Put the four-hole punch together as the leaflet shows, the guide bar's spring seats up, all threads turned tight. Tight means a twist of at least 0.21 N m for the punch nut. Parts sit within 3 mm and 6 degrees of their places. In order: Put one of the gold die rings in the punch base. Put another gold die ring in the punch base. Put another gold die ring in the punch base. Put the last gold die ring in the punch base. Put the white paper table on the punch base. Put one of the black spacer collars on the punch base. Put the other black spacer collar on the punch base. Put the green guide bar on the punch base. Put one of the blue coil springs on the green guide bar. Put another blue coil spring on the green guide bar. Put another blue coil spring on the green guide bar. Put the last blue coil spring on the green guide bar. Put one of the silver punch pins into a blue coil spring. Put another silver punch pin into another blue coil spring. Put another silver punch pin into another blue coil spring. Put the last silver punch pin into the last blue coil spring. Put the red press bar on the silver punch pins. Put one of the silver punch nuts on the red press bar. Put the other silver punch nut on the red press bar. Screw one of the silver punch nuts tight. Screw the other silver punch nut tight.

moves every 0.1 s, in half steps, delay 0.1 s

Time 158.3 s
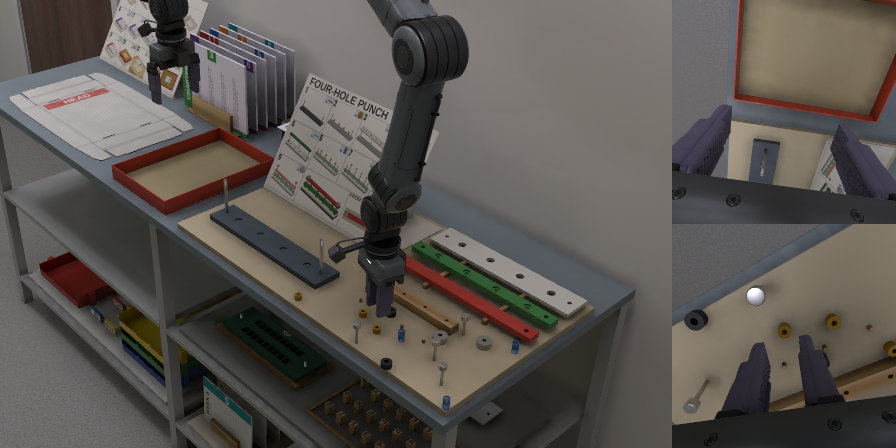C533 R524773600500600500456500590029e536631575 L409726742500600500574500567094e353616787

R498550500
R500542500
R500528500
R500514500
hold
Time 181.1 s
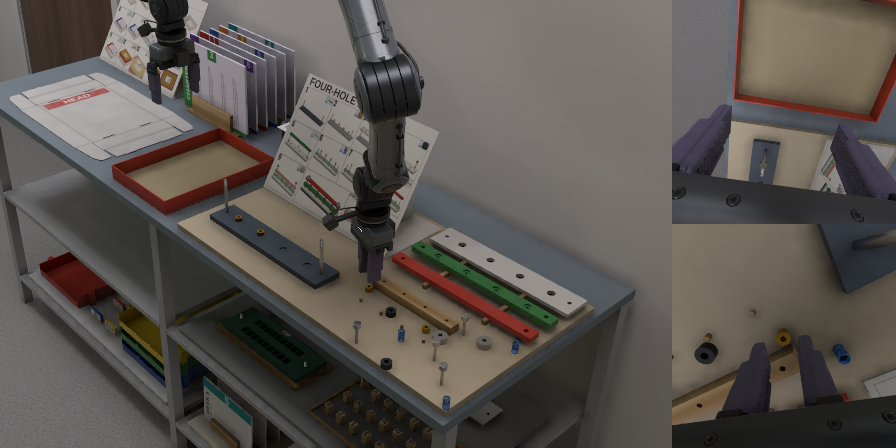C533 R521777634500600500458500591029e521650581 L409726742500600500574500567094e353616787

R500528498
hold
R500502498
R500500500500498500471
hold
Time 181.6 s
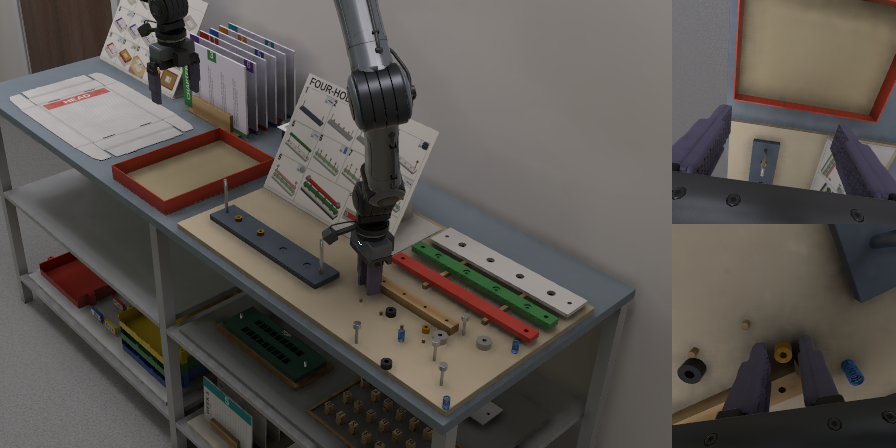C533 R521784634500600500457500591029e519654584 L409726742500600500574500567094e353616787

hold
hold
hold
hold
hold
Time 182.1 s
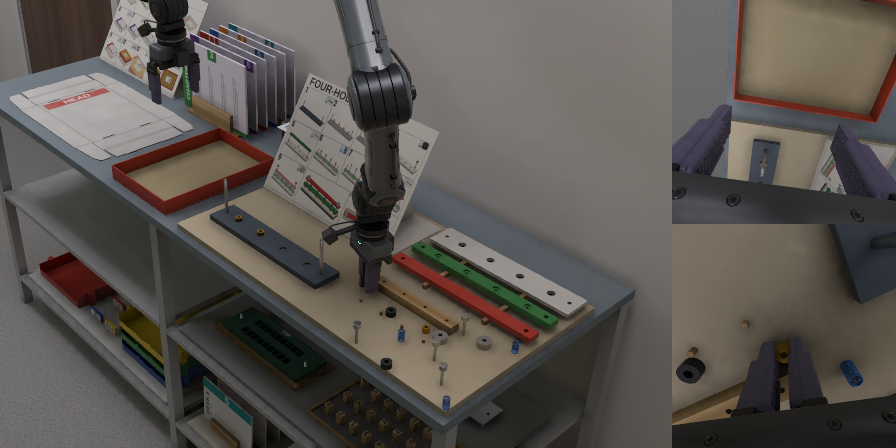C533 R521784634500600501457499590014e519654584 L409726742500600500574500567094e353616787

hold
hold
R501500498
R503500495
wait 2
R503484495498502499500
R501470498
R494462510e513480487
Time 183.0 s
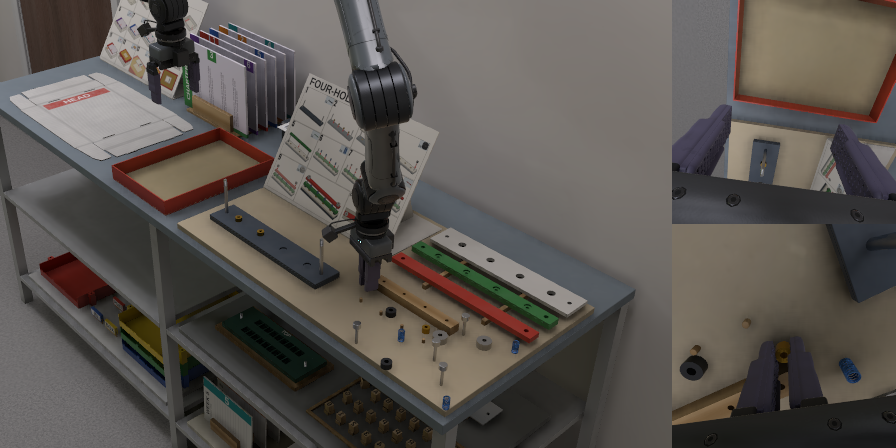C533 R521782634500600500457500590014e519653583 L409726743500600500574500567094e353616787

R482460529
R459464553
R438472568
R427480571
R424486568
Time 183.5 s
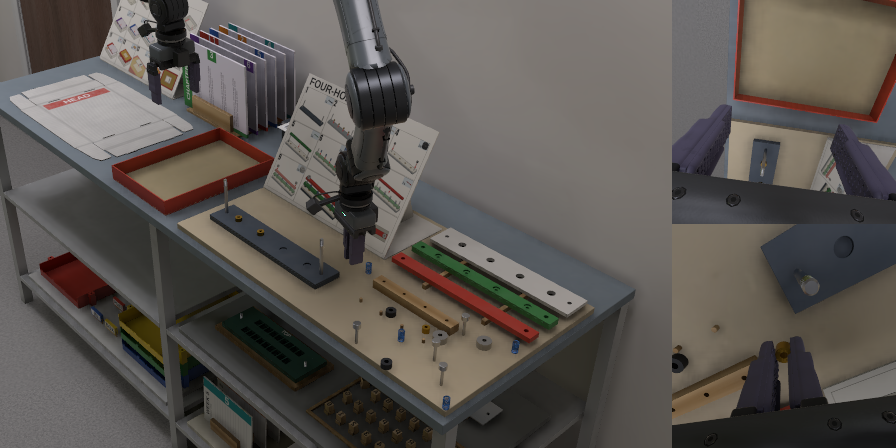C533 R511773646500600500457500590014e518652583 L409726742500600500574500567094e353616787

R419490563499500504500
R413494558498500507500
R409500549498500507500e470536536
R409506541498500507500e472534538
R419516530496500509500e468530537
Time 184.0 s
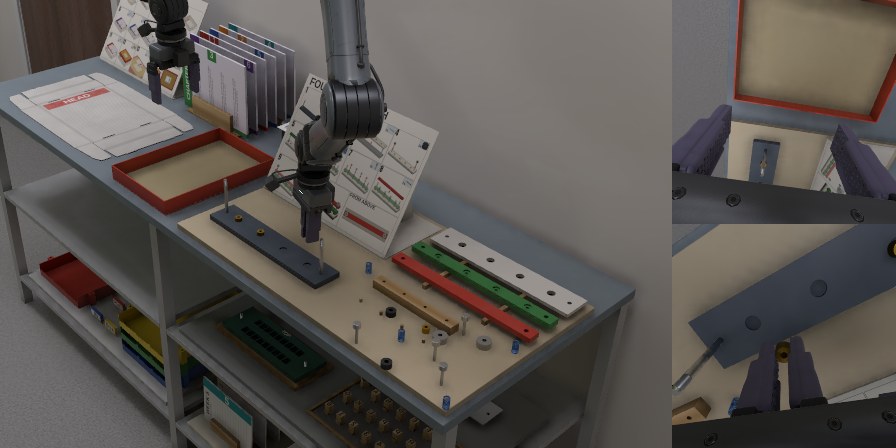C533 R487771662496600498457500590014e508662591 L409726742500600500574500567094e353616787

R429526521496500509500e467526535
R457530510498500507500e471518526
R484528502498500507500
R500516498
R502506500499500502500
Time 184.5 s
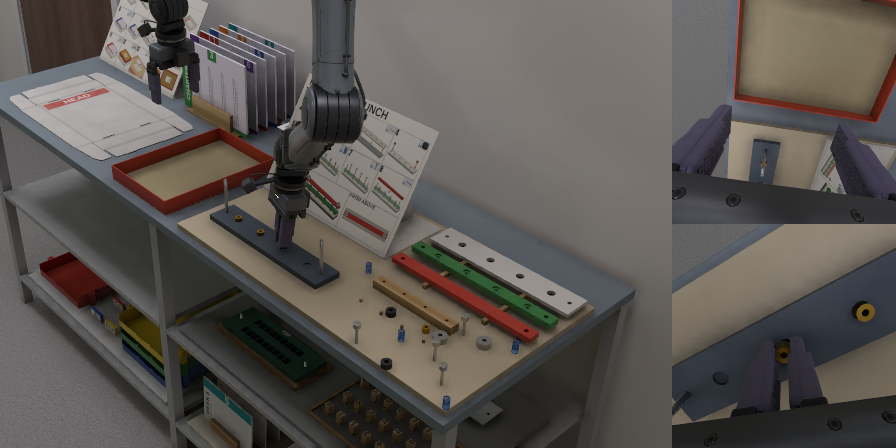C533 R475778666489599495457500591014e500668599 L409726742500600500574500567094e353616787

hold
hold
R500506500
R500514502
R503512503
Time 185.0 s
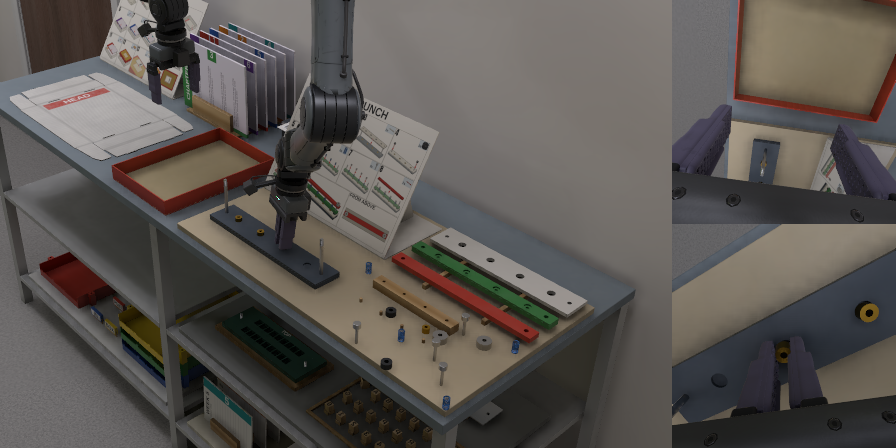C533 R475779665488599494457500590014e500669599 L409726742500600500574500567094e353616787

R502506501
R504502499501500498500
R502502501
R502504501504500491500
R500504500507500486500
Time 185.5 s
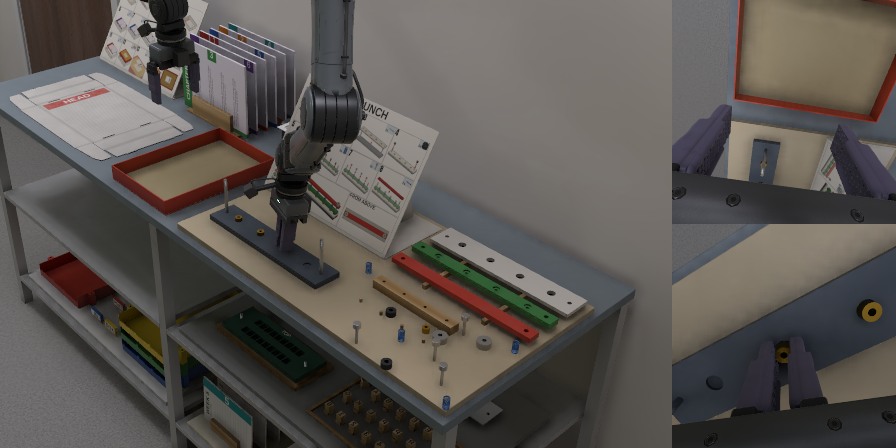C533 R475781666490599495457500590014e500669600 L409726742500600500574500567094e353616787

R500504500507500486500
R500504502505500488500
hold
hold
R500502502500500500500
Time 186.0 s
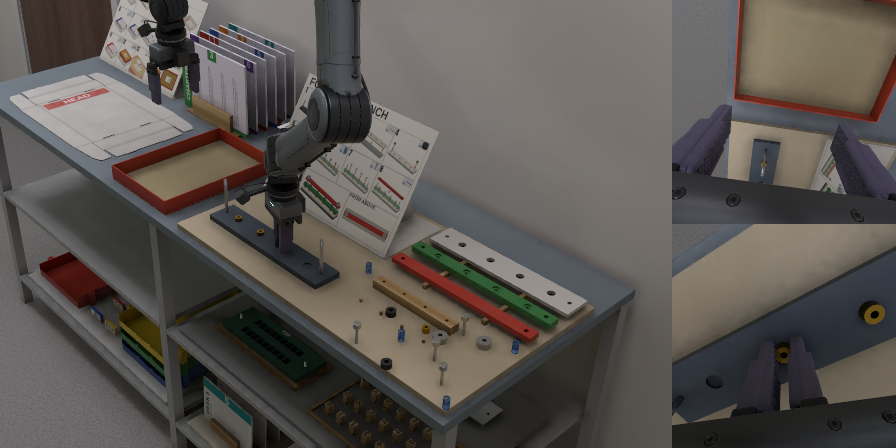C533 R475781666500600500457500590014e503670601 L409726742500600500574500567094e353616787

hold
R500502502500500500511
hold
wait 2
R500498500
R501484498500498500500
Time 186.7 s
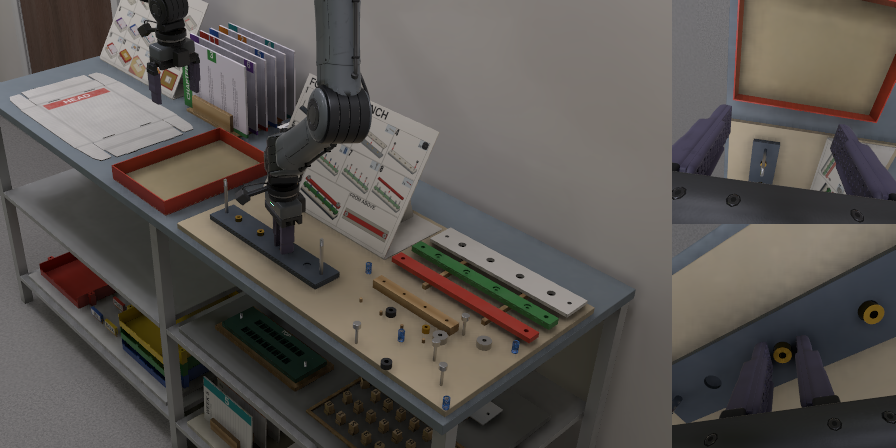C533 R475781666500600500457500590025e503670602 L409726742500600500574500567094e353616787

R503464495500492500497
R512438489500482500500
R522420480500472500500e561468465
R534424469500464500500
R542436463500462500500
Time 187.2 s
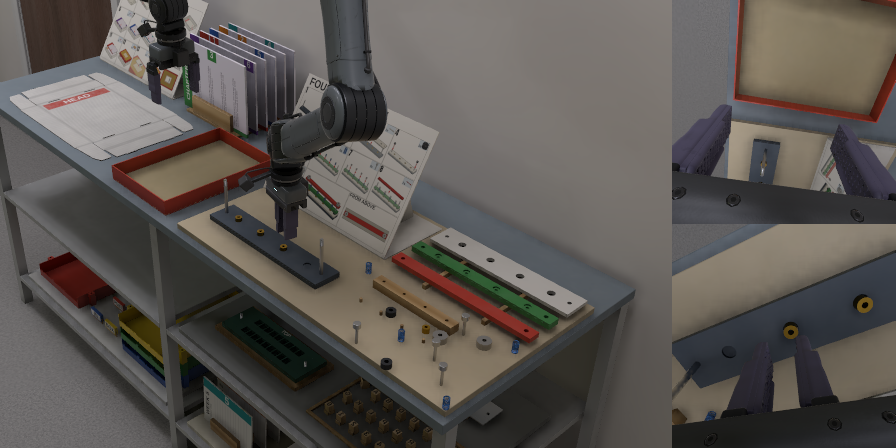C533 R478769664500600500446500584022e511665595 L409726742500600500574500567094e353616787

R547446456500462500500
R550456453500462500500
R554466450498462500500
R556472449500462500500
R556476449500464500500
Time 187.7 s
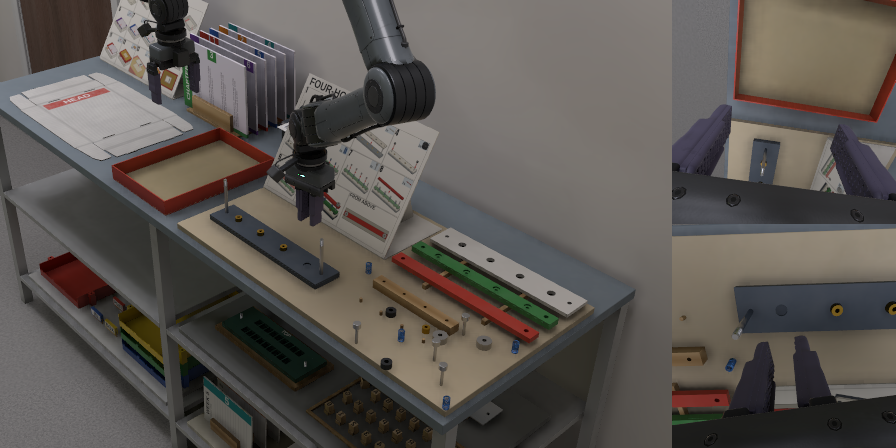C533 R491754652500600500420500559022e528651585 L409726742500600500574500567094e353616787

R558480449500464500500
R558486449500462500500
R559490447500462500500
R559492447500464500500
R559496447500464500500
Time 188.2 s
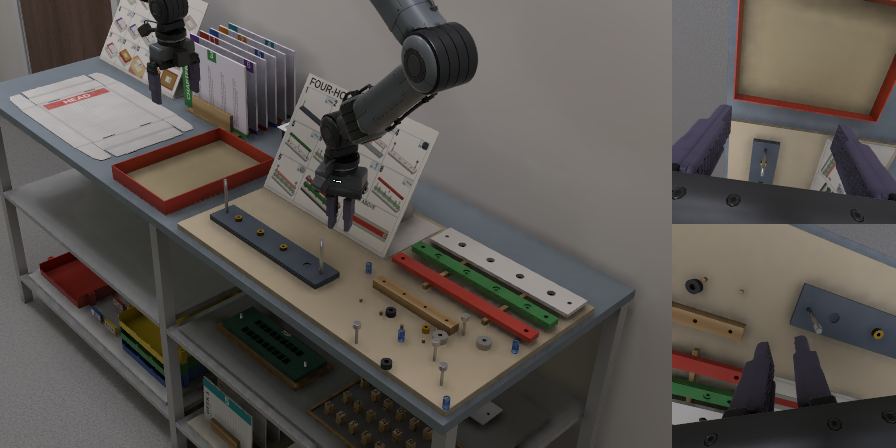C533 R507749638500600500404500527022e542634580 L409726742500600500574500567094e353616787

R559500447500462500500
R559502447500462500500
R560506448500464498500
R558510449500464500500
R558514449500464500500
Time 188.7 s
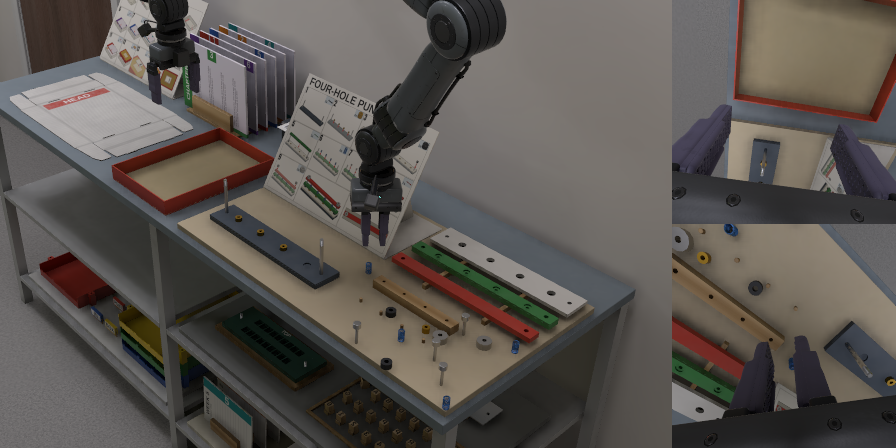C533 R523749623500600500400500492022e550620579 L409726742500600500574500567094e353616787

R558516449500464500500
R554522450500462500500
R552528452500462500500
R549534457500464498500
R544538461500464498500
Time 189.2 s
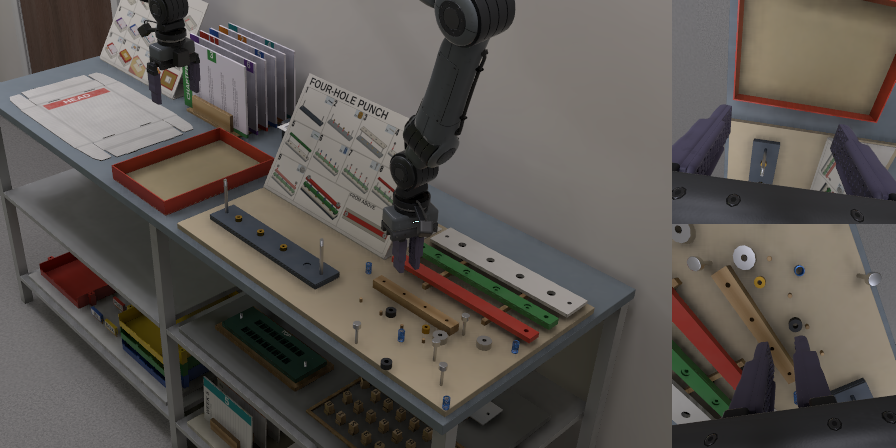C533 R539755609500600500410500457022e552615580 L409726742500600500574500567094e353616787

R535550467498464500500
R528556473498466500500
R515552486500476500500
R506540492500488500500
R502522500
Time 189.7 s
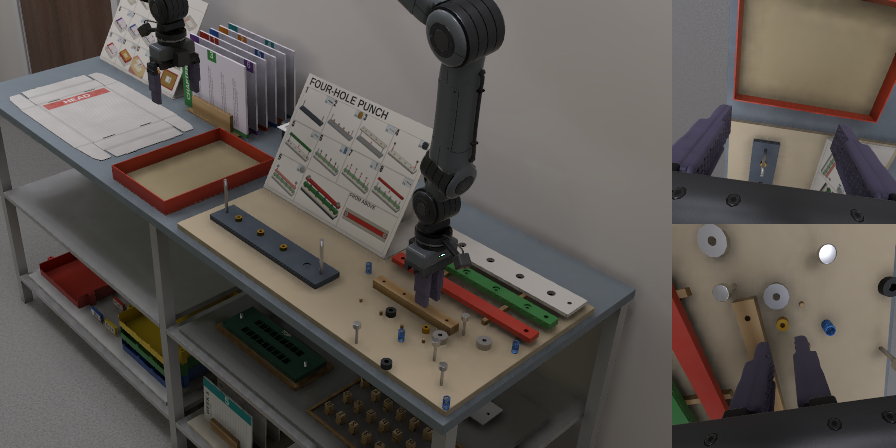C533 R548768601500600500427500432022e549625581 L409726742500600500574500567094e353616787

hold
hold
R501514498
R502532500
R500546502
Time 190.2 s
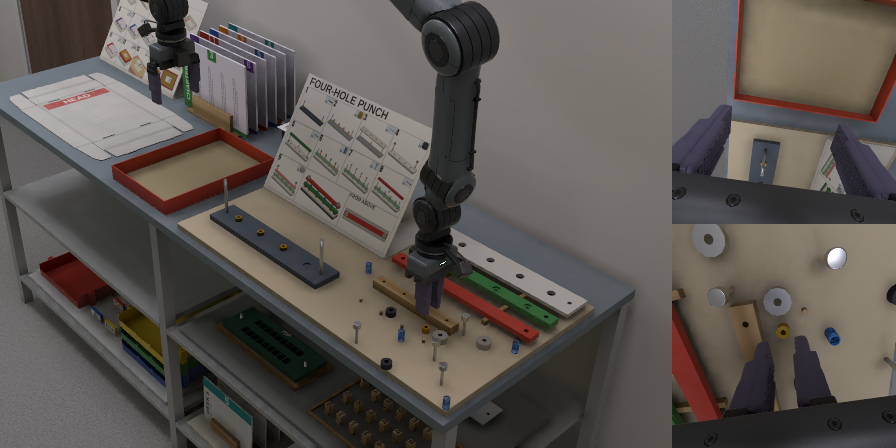C533 R548772600500600500428500430022e548629582 L409726742500600500574500567094e353616787

R500550500e488546519
R500542500
R502528501
R500512498
hold
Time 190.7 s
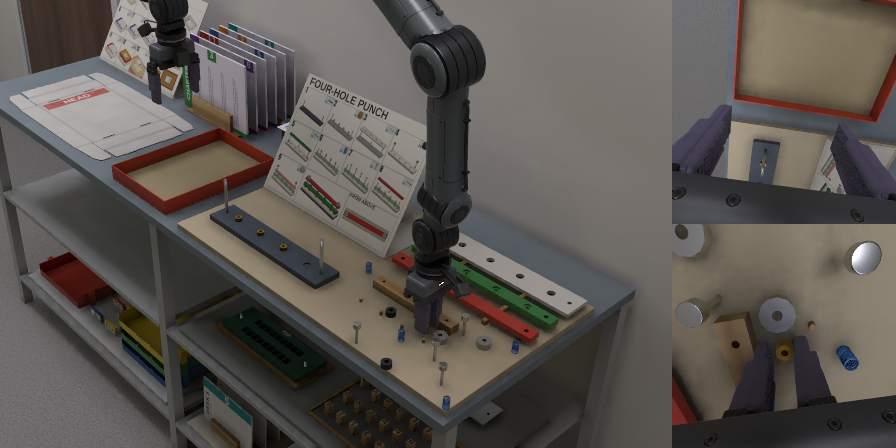C533 R548784601500600500428500431022e545639586 L409726742500600500574500567094e353616787

R500500498
R502500500500500500478
hold
hold
R500500500
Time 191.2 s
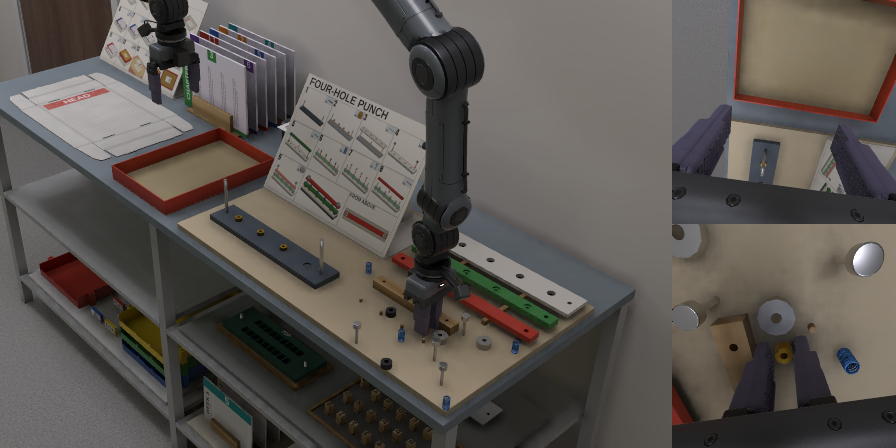C533 R548784601500600500428500430016e545640586 L409726742500600500574500567094e353616787

hold
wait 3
R500484500
R497464503500504500500
R488438509500510500500
R475420523500518500500
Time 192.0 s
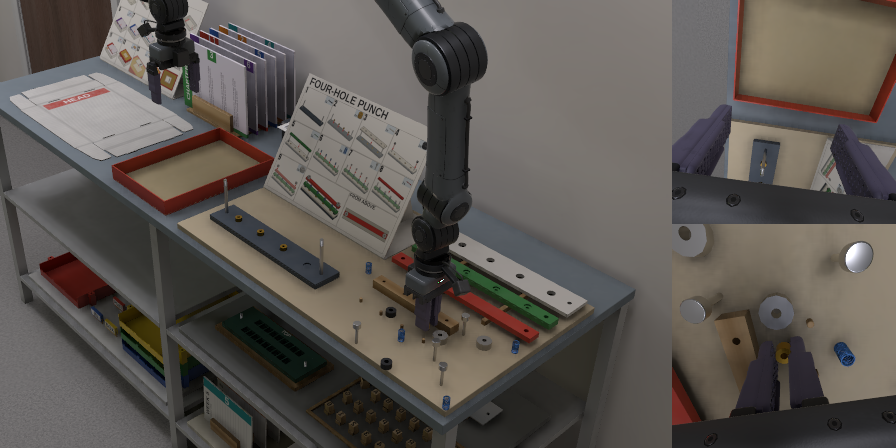C533 R548780601500600500427500431015e546636585 L409726742500600500574500567094e353616787

R458418537500524500500
R444426549502526500500
R431440556502528500500
R426452561500530500500
R423462566500530500500
